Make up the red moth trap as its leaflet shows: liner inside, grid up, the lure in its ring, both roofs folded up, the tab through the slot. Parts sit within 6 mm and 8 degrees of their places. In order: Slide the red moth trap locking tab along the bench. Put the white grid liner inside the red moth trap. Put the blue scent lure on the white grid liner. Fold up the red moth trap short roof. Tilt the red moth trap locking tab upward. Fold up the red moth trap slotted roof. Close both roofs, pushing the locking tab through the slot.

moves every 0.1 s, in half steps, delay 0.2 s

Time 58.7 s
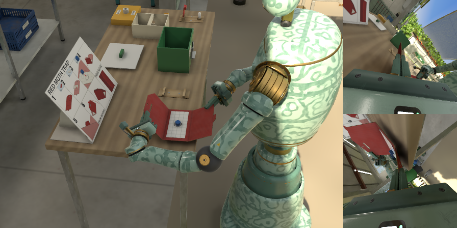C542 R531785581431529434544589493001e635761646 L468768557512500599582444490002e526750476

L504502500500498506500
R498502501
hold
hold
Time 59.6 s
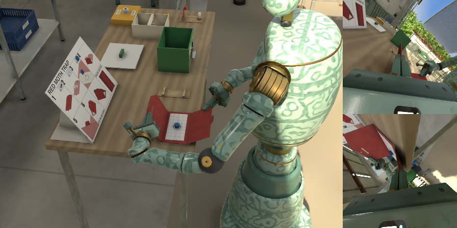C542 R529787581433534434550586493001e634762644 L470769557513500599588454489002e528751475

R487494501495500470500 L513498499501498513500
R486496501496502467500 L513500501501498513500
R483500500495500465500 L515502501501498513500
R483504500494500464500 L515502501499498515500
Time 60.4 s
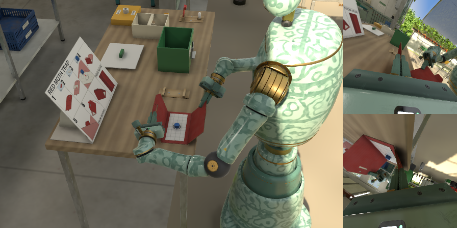C542 R525782582450554432580559488002e619763645 L476768556512499599595472488002e533753472

R477510502496500461500 L514506503499498513500
R477510502496500461500 L514506503499498513500
R477510502496500461500 L514506503499498513500
R477508502496502463500 L516506502499498513500
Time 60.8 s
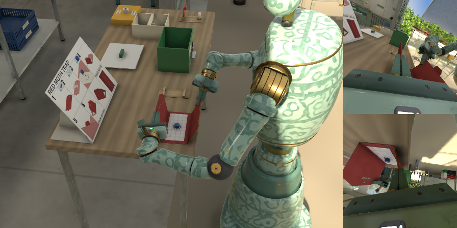C542 R521780582466562429592536487001e606761647 L479767555512499599598482488002e535753470

R477508502496502463500 L516504502499498513500
R477508502496500463500 L516504502499498513500
R479508502497500465500 L516504502499498513500
R480506504496502467500 L516504502499498513500
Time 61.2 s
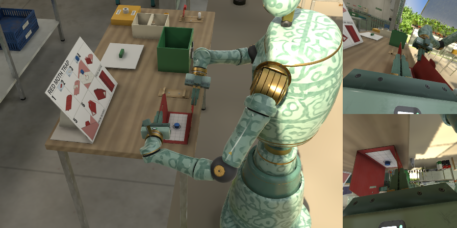C542 R516779583483566427599510486001e593757647 L482766555513499599599493487002e538754468

R480506504496502467500 L517504504499498515500
R480506504497502465500 L517506504499498515500
R480506504497502465500 L516504502499498513500
R481504501496500467500 L516504502499498513500
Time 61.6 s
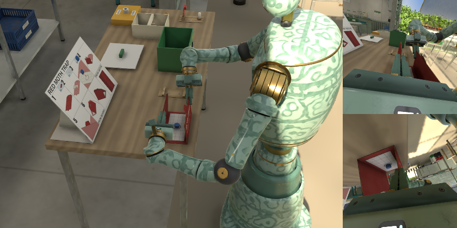C542 R512779584500566424598484486001e581752646 L485766555513499599599504488002e541755466

R483504500497500471500 L513504501499498513500
R485504499498502473500 L513504501499498513500
R489502498498502479500 L511504502497498510500
R493500498499502486500 L507504502498498507500
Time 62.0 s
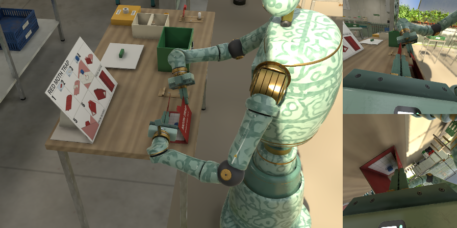C542 R508780584516561422591460488001e570746643 L488767555512498599598514488002e544755465

hold
hold
hold
R499502498499500498500 L503504503497498503500
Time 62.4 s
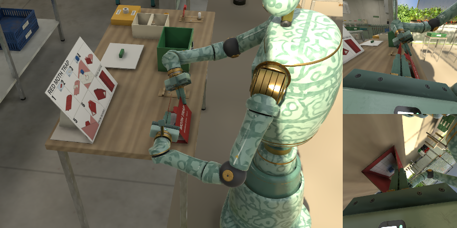C542 R506780585523558421586450488001e565743640 L490767554512499599597519488002e545756464

L509504501497498510500
L513506501499498513500
L515506501499498515500
R501500497501502497500 L517506500500498517500
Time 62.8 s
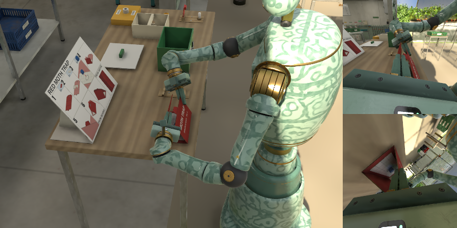C542 R506780585523557421585449488001e565742640 L491767554512499599597523488002e546756464

L517506500500498517500
R500502496 L515504501498498518500
L515504501498498518500
R501500497 L513506501499500515500
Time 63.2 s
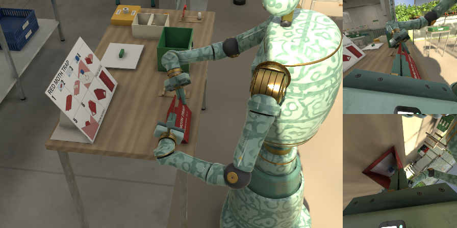C542 R506780585523557421585449488001e565742640 L495768554512499599593534489002e549756463

L514508503501500514500
R501502497 L514508503501498513500
R501502497 L511506502501498513500
L510504503500498511500
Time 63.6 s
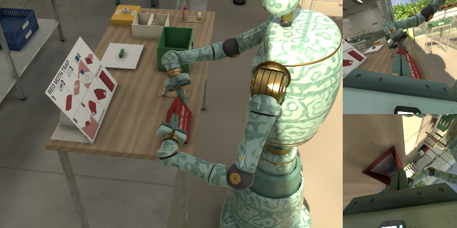C542 R506780585523557421585449488001e565742640 L498769553513499599589544489002e551757462

L508504503499498509500
L507502502498498507500
hold
hold
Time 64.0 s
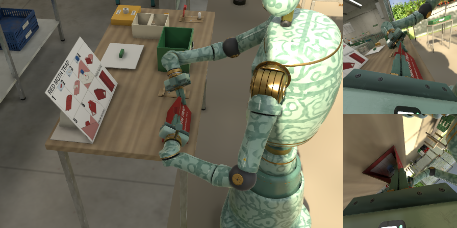C542 R506780585523557421585449488001e565742640 L499770553512499599586550490002e553757461

R499500498 L501500504499500503500
hold
hold
R501500497499502498514 L501500504499500503522
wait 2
R500500500502500499500
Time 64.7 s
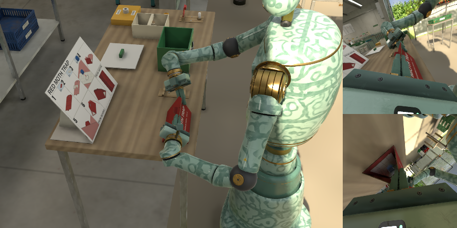C542 R506781585523557421585449488003e565743640 L500770553512500599586551490003e554757461

R495492510 L498500490
R492478529 L497500471
R488456546500500500516 L496498450
R486432553 L494498434
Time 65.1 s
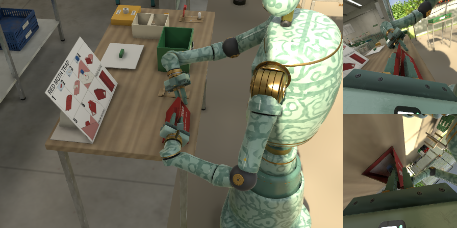C542 R506780585523557422585449488015e564742640 L500770553512500599585551490024e554757461

R487414548500500500526 L491486426500500500518
R489406539 L491462428
R491414527500500500513 L495442442500502500522
R495434519 L499436458
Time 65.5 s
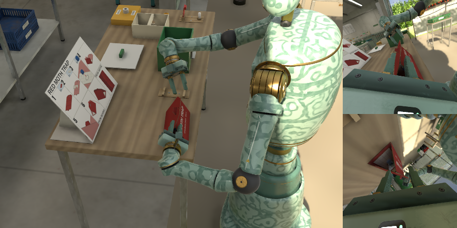C542 R503767595523558422585449488057e562735647 L498769540511500599585551490038e555752454

R496458512 L499442470502500499510
L498454477
R502496499 L499470486
hold
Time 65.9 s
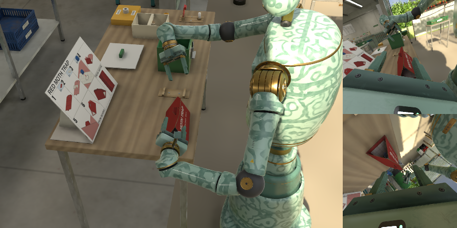C542 R501752600523558422585449487070e561728651 L497757529512500599585551490070e556745446

L500496500
hold
hold
hold
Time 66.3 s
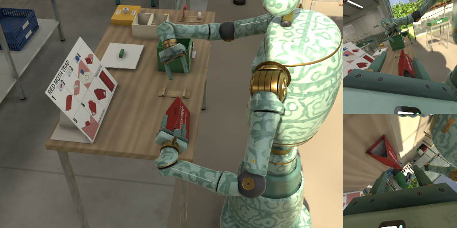C542 R501752600523558422585449488070e561728651 L497753528512500599585551490070e556744444

hold
hold
hold
hold
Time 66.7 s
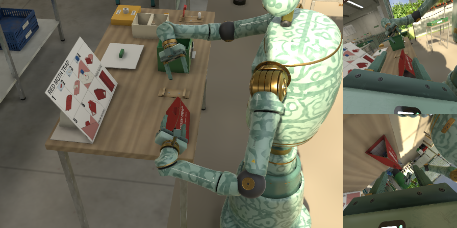C542 R501752600523558422585449488070e561728651 L496753528512500599585551490070e556744444

hold
hold
hold
hold
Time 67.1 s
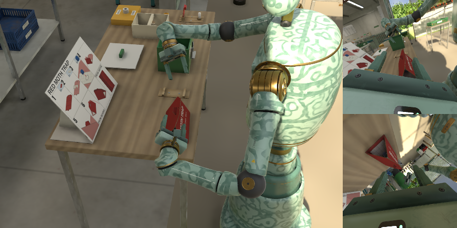C542 R501752600523558422585449488070e561728651 L496753528512500599585551490070e556744444

done
